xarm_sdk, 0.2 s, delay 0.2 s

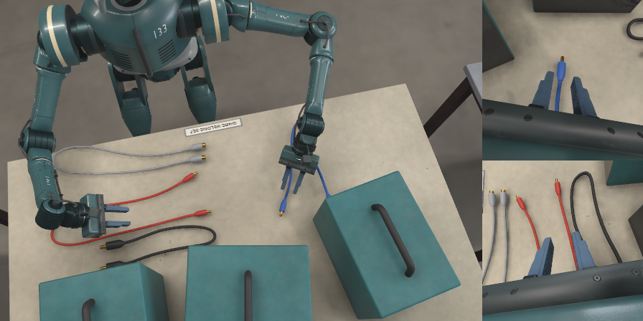R 541 -145 131, 0 70 -71, 100 -1 0, 30. L 533 348 71, 62 -39 -68, -53 -85 1, 28. Base. Camera 892 144 1323, -35 6 -93, 20 98 -2
right.set_servo_cartesian([540.6, -145.0, 131.1, -179.9, -44.8, 89.5])
right.set_gripper_position(233)
left.set_servo_cartesian([533.1, 347.6, 70.8, 179.3, -47.0, -31.5])
left.set_gripper_position(218)
base.move(0.0, 0.0, 0.0)

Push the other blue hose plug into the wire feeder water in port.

left.set_servo_cartesian([553.8, 332.8, 47.7, 180.3, -45.8, -29.1])
